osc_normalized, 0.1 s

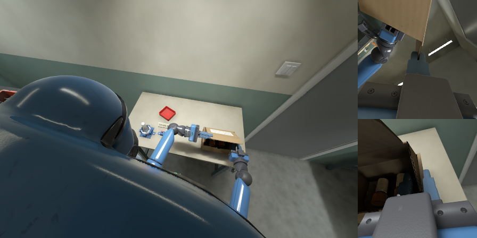R 530 -98 112, 87 36 -35, 38 -92 -2, 24. L 439 59 209, 38 -93 1, 62 26 74, 2. Base. Camera 88 41 849, 45 31 -84, 57 -82 0

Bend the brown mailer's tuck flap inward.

[-0.043, -0.071, 0.022, -0.005, 0.148, 0.002, 0.58, 0.000, 0.000, 0.000, 0.000, 0.000, 0.000, 0.99, 0.000, 0.000, 0.000]
